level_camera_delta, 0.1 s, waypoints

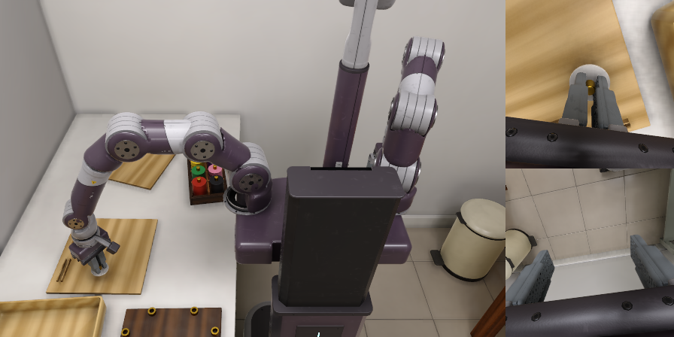R 456 959 1043, 0 100 0, -100 0 -1, 94. L -430 1016 709, 0 100 0, -58 0 -82, 12. Base. Camera 1072, 1 67 74, 100 -1 0

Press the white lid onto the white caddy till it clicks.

R500500501500500500500 L512488521500500500488 B500500500
